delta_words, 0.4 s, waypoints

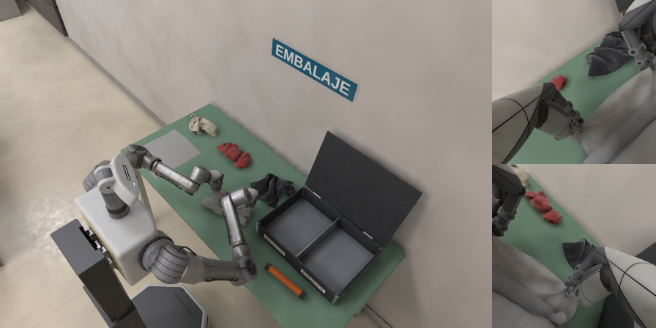R 46 1535 1094, 0 100 0, 49 0 87, 0, tips 17 41 134, 26 53 135, 6 53 135, -11 51 131. L -118 1535 1196, 0 100 0, -61 0 -80, 0, tips 17 -42 135, 26 -53 135, 6 -53 136, -11 -51 131. Base. Camera 1603, 2 75 67, 100 -2 0

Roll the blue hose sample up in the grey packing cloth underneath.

R left 1 up 11 near 6 tipaway 0t503529487i494484492m500491496r500500500 L left 6 up 11 near 2 tipaway 0 open 1t504468485i495517492m499510495r500500500 B500500500
